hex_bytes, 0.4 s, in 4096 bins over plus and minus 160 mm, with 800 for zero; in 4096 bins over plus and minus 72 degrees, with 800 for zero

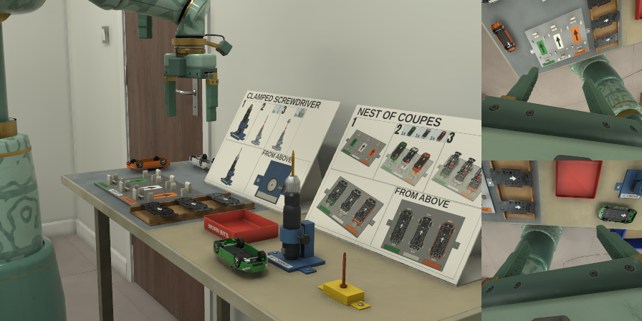R -103 143 1245, 0 100 0, 74 0 -68, 110. L -249 -21 1619, 0 100 0, -2 0 -100, 75. Base. Camera 406, 0 19 98, 100 0 0

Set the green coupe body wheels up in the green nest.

8008008008008008000008008008008008008005178007DD7D3
